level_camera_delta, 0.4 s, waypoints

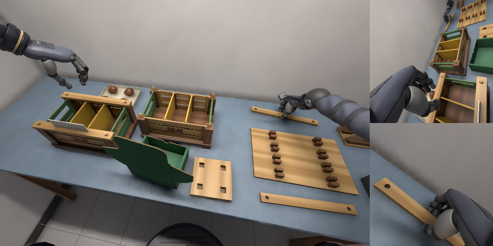R 468 586 522, 0 100 0, 22 0 97, 25, tips 16 25 125, 21 65 126, 4 65 126, -13 62 123, -28 61 109. L -341 322 414, 0 100 0, -84 0 -54, 24, tips 15 -27 124, 21 -67 126, 4 -66 125, -12 -67 122, -27 -69 109. Base. Head 0 52. Camera 607, 0 78 62, 100 0 0

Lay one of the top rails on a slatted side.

R496430501500500500485t500519495i499488497m500496498r501496498l500500500 L500500500500500500501t500500500m500500500r500500500l500500500 B500500500 E501500
